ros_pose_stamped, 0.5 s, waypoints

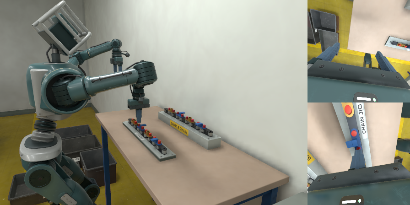R 413 -51 925, 0 1 -100, -100 -1 0, 0. L 421 364 1130, 0 0 -100, 0 -100 0, 110. Base. Camera 3 -1125 1316, 41 88 -25, 91 -42 0
right_pose: {position: {x: 0.4130, y: -0.0508, z: 0.9246}, orientation: {x: -0.710, y: 0.704, z: 0.003, w: 0.002}}
right_gripper: {position: 0.0000}
left_pose: {position: {x: 0.4214, y: 0.3639, z: 1.1304}, orientation: {x: 1.000, y: 0.001, z: 0.000, w: 0.000}}
left_gripper: {position: 0.1100}
base: {forward: 0.0000, left: 0.0000, turn_left: 0.000}

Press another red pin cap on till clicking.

right_pose: {position: {x: 0.4126, y: -0.0538, z: 0.8978}, orientation: {x: -0.710, y: 0.704, z: 0.002, w: 0.000}}
right_gripper: {position: 0.0002}
left_pose: {position: {x: 0.4212, y: 0.3646, z: 1.1296}, orientation: {x: 1.000, y: 0.001, z: 0.000, w: 0.001}}
base: {forward: 0.0001, left: 0.0002, turn_left: 0.000}
